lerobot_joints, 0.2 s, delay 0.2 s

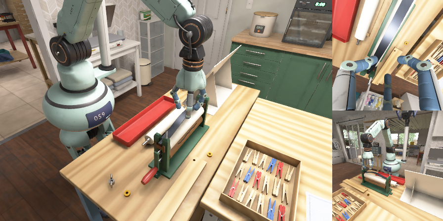R joints -5 27 92 -1 56 6, 526 49 229, 0 -1 -100, 100 0 0, 51, tips 0 -34 146, 29 17 146, -29 17 146. Torso joints 315. Base. Camera 754 -429 598, -45 68 -58, 83 56 2
{"j1.pos": -5.5, "j2.pos": 27.2, "j3.pos": 92.0, "j4.pos": -0.9, "j5.pos": 56.2, "j6.pos": 6.2, "grip.pos": 36, "thumb_x.pos": 0.0, "thumb_y.pos": -34.1, "thumb_z.pos": 146.2, "index_x.pos": 29.1, "index_y.pos": 17.0, "index_z.pos": 146.2, "middle_x.pos": -29.0, "middle_y.pos": 16.7, "middle_z.pos": 146.3, "t1.pos": 314.9, "forward.pos": 0.0, "left.pos": 0.0, "turn_left.pos": 0.0}

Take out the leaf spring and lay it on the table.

{"j1.pos": -10.2, "j2.pos": 28.7, "j3.pos": 98.0, "j4.pos": -1.1, "j5.pos": 48.9, "j6.pos": 11.0, "grip.pos": 36, "thumb_x.pos": 0.0, "thumb_y.pos": -34.2, "thumb_z.pos": 146.0, "index_x.pos": 29.2, "index_y.pos": 17.2, "index_z.pos": 146.1, "middle_x.pos": -29.1, "middle_y.pos": 16.9, "middle_z.pos": 146.2, "t1.pos": 314.9, "forward.pos": -0.2, "left.pos": -0.1, "turn_left.pos": 0.0}
